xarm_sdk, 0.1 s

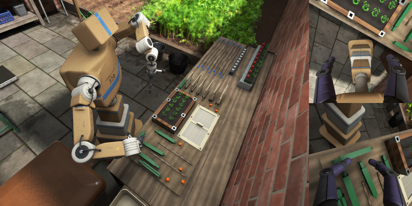R 297 -354 111, -3 58 -82, 75 56 36, 43, tips 0 -31 147, 0 28 147. L 346 -9 289, 0 0 -100, 0 -100 0, 126, tips 0 75 146, 0 -74 147. Base. Camera 403 -785 1073, -2 61 -79, 100 8 4
right.set_servo_cartesian([297.4, -353.7, 111.3, 156.0, -26.8, 138.0])
right.set_gripper_position(290)
right.move_thumb(0.0, -31.5, 146.6)
right.move_index(0.0, 28.1, 147.1)
left.set_servo_cartesian([346.5, -9.4, 288.6, -179.9, 0.1, 0.0])
left.set_gripper_position(850)
left.move_thumb(0.0, 74.6, 146.0)
left.move_index(0.0, -74.1, 146.5)
base.move(0.0, 0.0, 0.0)

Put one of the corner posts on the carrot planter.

right.set_servo_cartesian([312.8, -318.1, 97.8, 160.3, -27.6, 145.7])
right.set_gripper_position(265)
right.move_thumb(0.0, -28.2, 145.0)
right.move_index(0.0, 21.9, 145.0)
left.set_servo_cartesian([347.2, -8.3, 288.3, -180.0, 0.1, 0.0])
base.move(0.0, 0.1, 0.0)
